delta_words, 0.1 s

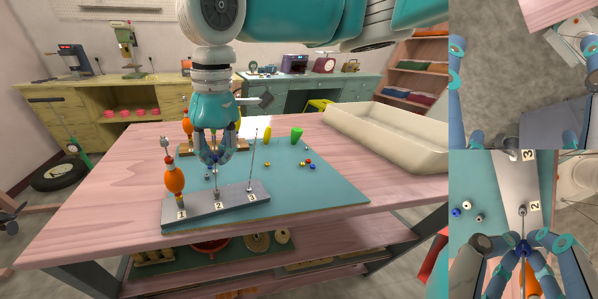R -17 179 238, 1 100 0, -63 0 -78, 15, tips 0 -13 124, 14 0 124, 0 15 124, -15 0 124. L -429 -63 117, 0 100 0, 85 0 53, 126, tips 0 73 123, 73 0 123, 0 -73 123, -73 0 123. Base. Head -32 34. Camera 340, 0 57 82, 100 0 0

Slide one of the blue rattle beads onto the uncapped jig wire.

R left 1 up 30 away 1 open 8t500495500i505500500m500505500r495500500 L right 0 B500500500 E500500
